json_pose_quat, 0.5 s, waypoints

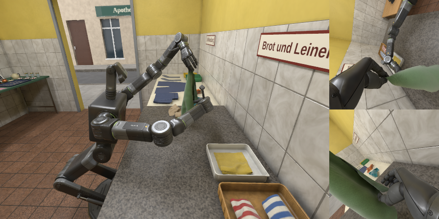R 623 59 200, -45 83 -35, 88 47 0, 30, tips 15 24 124, 21 69 126, 4 69 126, -13 70 121, -28 72 109. L 576 72 412, 49 -15 -86, 29 96 0, 0, tips 12 -45 124, 22 -49 125, 6 -53 126, -13 -47 121, -28 -49 109. Base. Camera 381 -968 604, 1 91 -41, 100 -3 -3
{"right": {"position": [0.623, 0.059, 0.200], "rotation": [0.492, -0.422, -0.703, -0.292], "gripper": 0.030, "thumb": [0.015, 0.024, 0.124], "index": [0.021, 0.069, 0.126], "middle": [0.004, 0.069, 0.126], "ring": [-0.013, 0.070, 0.121], "little": [-0.028, 0.072, 0.109]}, "left": {"position": [0.576, 0.072, 0.412], "rotation": [0.265, 0.142, 0.953, -0.037], "gripper": 0.000, "thumb": [0.012, -0.045, 0.124], "index": [0.022, -0.049, 0.125], "middle": [0.006, -0.053, 0.126], "ring": [-0.013, -0.047, 0.121], "little": [-0.028, -0.049, 0.109]}, "base": [0.000, 0.000, 0.000]}

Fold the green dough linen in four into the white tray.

{"right": {"position": [0.624, 0.058, 0.201], "rotation": [0.491, -0.423, -0.703, -0.293], "gripper": 0.022, "thumb": [0.015, 0.029, 0.124], "index": [0.021, 0.063, 0.126], "middle": [0.004, 0.064, 0.126], "ring": [-0.013, 0.067, 0.121], "little": [-0.028, 0.068, 0.109]}, "left": {"rotation": [0.266, 0.143, 0.952, -0.040], "thumb": [0.019, -0.078, 0.106], "index": [0.019, -0.030, 0.115], "middle": [0.005, -0.041, 0.120]}, "base": [0.000, -0.001, 0.000]}
